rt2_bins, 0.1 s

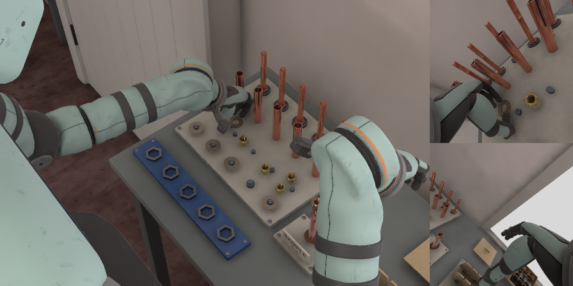R 448 -131 269, 0 0 -100, 100 0 0, 81, tips 13 -10 103, 18 89 104, 3 90 105. L 521 281 -2, 0 0 -100, -98 -17 0, 16, tips 13 -19 91, 14 -57 92, 5 -37 62. Base. Camera 2 -404 998, 35 52 -78, 80 -61 -4

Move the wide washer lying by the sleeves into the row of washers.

0 128 128 128 128 128 128 0 128 128 128 128 128 128 128 128 128 128 128 128 128 128 128 221 128 128 128 128 129 128 128 128 128 128 128 128
